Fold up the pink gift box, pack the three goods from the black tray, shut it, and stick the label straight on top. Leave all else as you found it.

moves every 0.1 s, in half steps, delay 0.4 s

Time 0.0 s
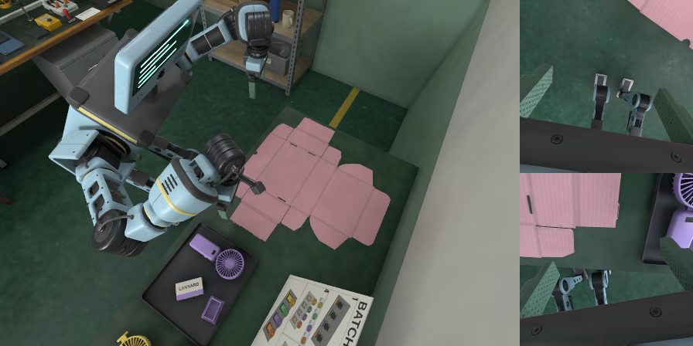C559 R484667325500600500473500404110e423646294 L502657434500600500473500404110e483638500

hold
R500496500 L500496500
R498486500e498486502 L498486500e494482501
R498472502e496472504 L498472500e492468501
R498460502500500498500e493458505 L498460502e490458501
R500452502e495454507 L498454502500500498500e490456499
R500446500e499452512 L500446500e491452495
R500446500e497452510 L500446498e491452495
R500452498e495452507 L500452500e490454497
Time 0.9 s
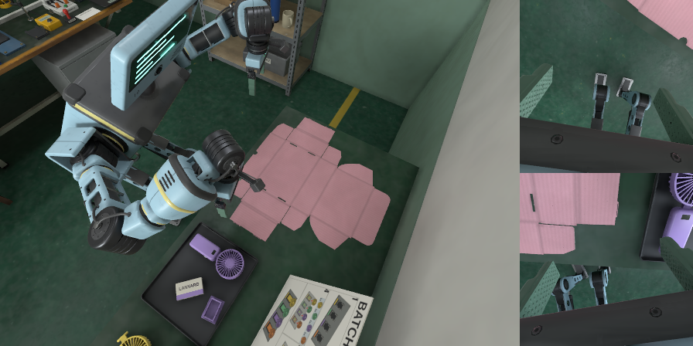C559 R484661326500600500473500404110e422640294 L501651434500600500473500404110e482631500

R500458500e497456508 L500458500e492456499
R500458500e497456508 L500458500e492456499
R500454500e497454508 L502454500e492454497
R502456500e497454508 L502456500e492456499
R502456500e497454508 L500456500e492456497
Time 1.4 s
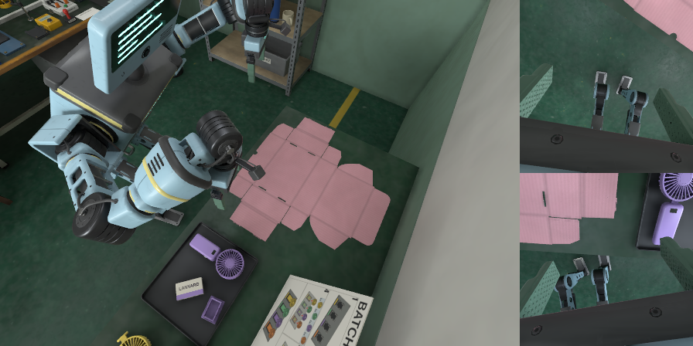C559 R484648326500600500472500404110e421628297 L501638434501600500473500404110e479619499

R500458500e497456506 L500458500e492456497
R500462500e497460506 L500462500e494460499
R502458498e497458506 L500458498e494458497
R502456500e499456508 L502456498e492456497
R500458500e499458506 L502458500e492458497
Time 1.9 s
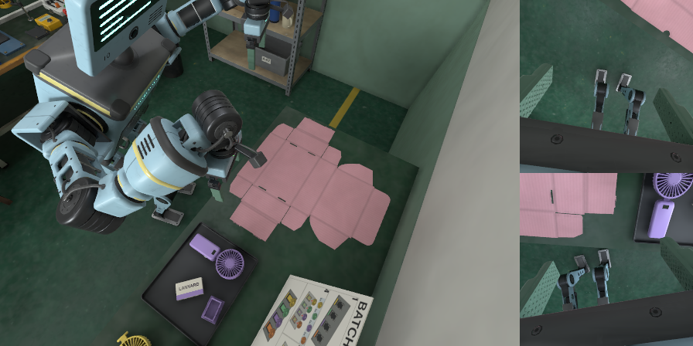C559 R484636326500600500473500404110e420616299 L501626434501600500473501404110e477607498

R500468500e498464504 L500466500e496464500
R500476500e496466502 L500476500500500502500e498468504
R502488500e498478502 L502488500e500480502
R502498498500500502500 L502498500e500494502
R500502498
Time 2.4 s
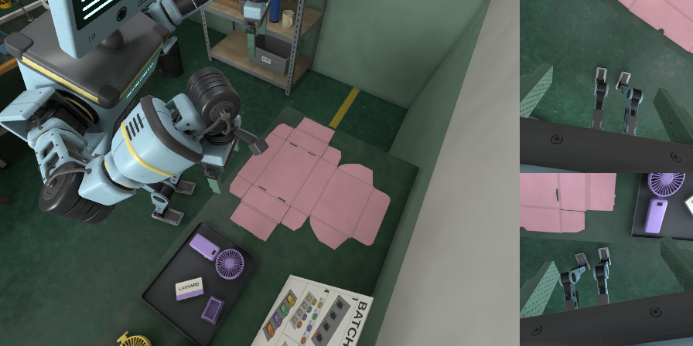C559 R484624326500600500473500404110e420605300 L501614434500600500473500404110e476596497

L500498500
hold
hold
B502502497
B509507488
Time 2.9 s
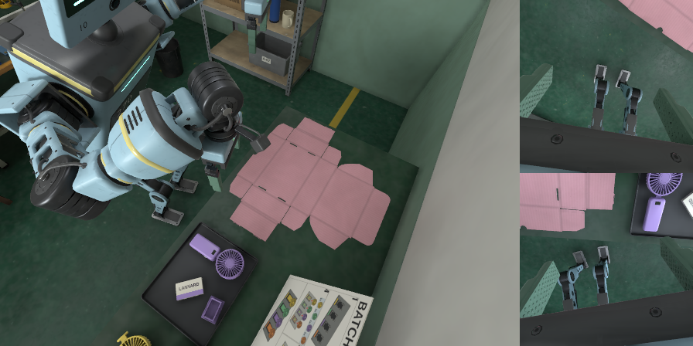C559 R484624325499600500473500404110e419602300 L502614434500600500473500404110e475593498

B519514475
B529521462
B536527454
B541530448
B543531445
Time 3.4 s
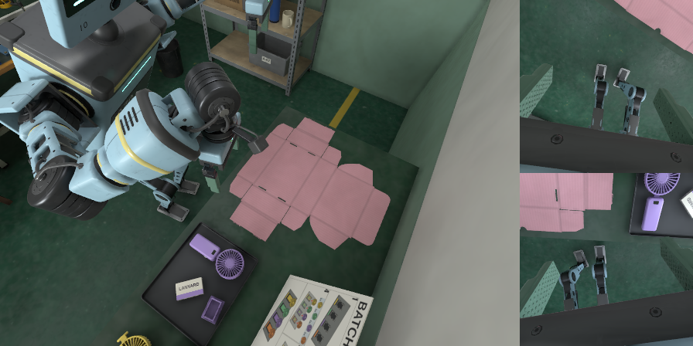C559 R484623323500600500469500405110e419602300 L505613431500600500470500405110e482593495

B541529447
B537526452
B530522461
B521516472
B510508486
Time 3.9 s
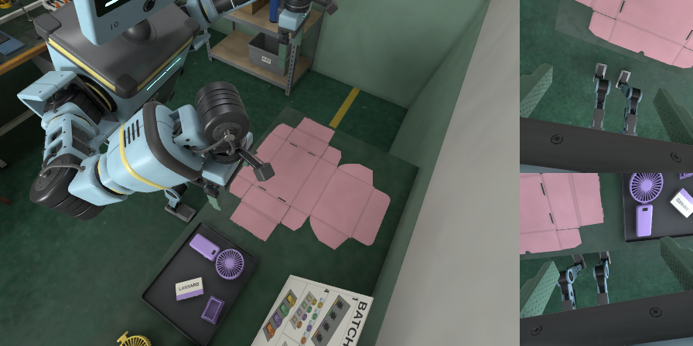C559 R489624311499600500452500412110e419602301 L530614413500600500452500412110e518593480

hold
hold
hold
hold
hold
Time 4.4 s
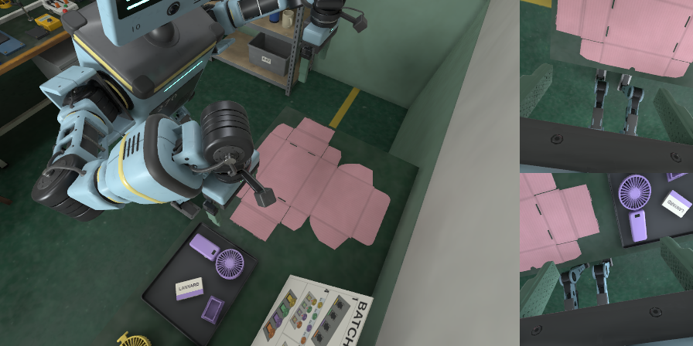C559 R489624304499600500444500417110e419602301 L539614402499600500445500417110e534593471

hold
hold
hold
R500502498
R502506496498502500500
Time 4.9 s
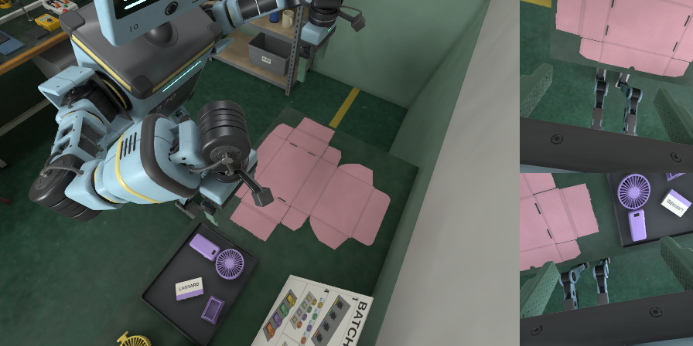C559 R489624304499600500444500417110e419602301 L539614403500600500445500416110e533593471

R503510492496506498500
R505512491494508497500
R506518485493510495500
R508522483491510495500
R508526479489512493500
R511530477489516491500
R511534473487518490500e491524491
